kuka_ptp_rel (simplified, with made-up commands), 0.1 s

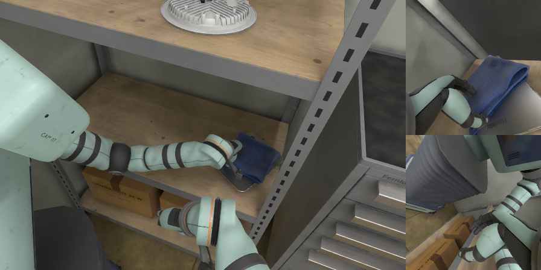R joints 102 60 -79 126 -90 57 100, 418 -21 154, 29 19 -94, -74 67 -9, 41, tips 12 13 104, 18 66 105, 3 66 106. L joints 56 12 -17 89 17 -112 93, 674 158 53, 14 9 -99, -84 -52 -16, 46, tips 13 -10 104, 18 -68 105, 4 -68 105. Torso joints 72. Camera 325 -264 752, 32 59 -74, 91 -42 6

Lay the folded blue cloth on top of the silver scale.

R: GRIP(40.5)
L: PTP_REL {A1 0.03, A2 0.16, A3 -0.18, A4 -0.58, A5 -0.19, A6 0.72, A7 0.00}
L: GRIP(45.6)
